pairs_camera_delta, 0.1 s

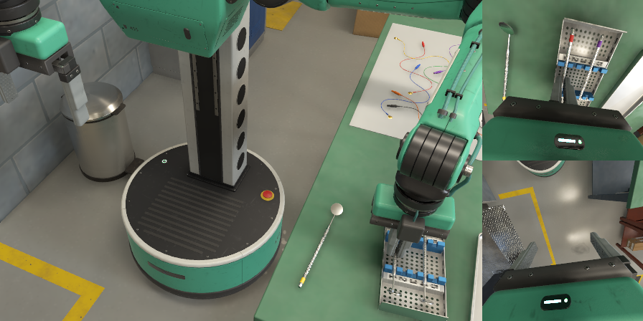R -265 -77 629, -1 71 71, 92 29 -28, 110. L 254 143 768, 1 71 71, 96 19 -20, 5. Camera 674, 0 -71 -70

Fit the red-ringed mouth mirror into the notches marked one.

R: rotation rx=-0.1 ry=+0.0 rz=+0.0 | L: position x=+0 y=+3 z=+2 grip=-5
